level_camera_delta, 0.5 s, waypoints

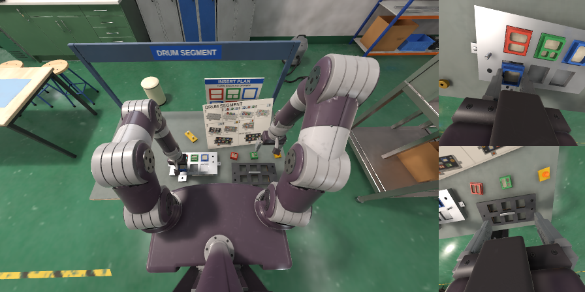R 242 653 350, 0 100 0, 100 0 2, 94. L -223 819 317, 1 100 0, 100 -1 2, 39. Base. Camera 884, 0 87 48, 100 0 0

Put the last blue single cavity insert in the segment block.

R500500500500500500500 L499507500500500500490 B500500500
